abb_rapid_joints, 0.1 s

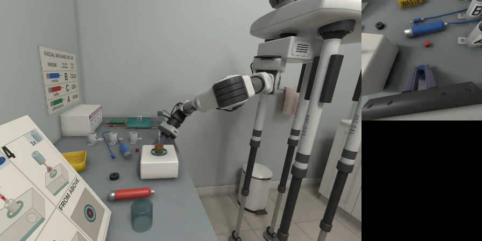R joints -43 88 115 125 147 86 -114, 722 -64 22, 62 23 -75, 34 -94 0, 17. Torso joints 665. Base. Camera 791 715 367, -22 -94 -26, -98 21 5
MoveAbsJ [-42.5,87.7,115.2,125.3,146.8,86.2,-114.4], vmax, fine, tool0;
g_MoveTo 16.6;
Set_torso [664.9];
Set_base [0.0,0.0,0.0];

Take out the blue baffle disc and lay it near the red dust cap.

g_MoveTo 49.6;
Set_base [0.0,0.1,0.0];
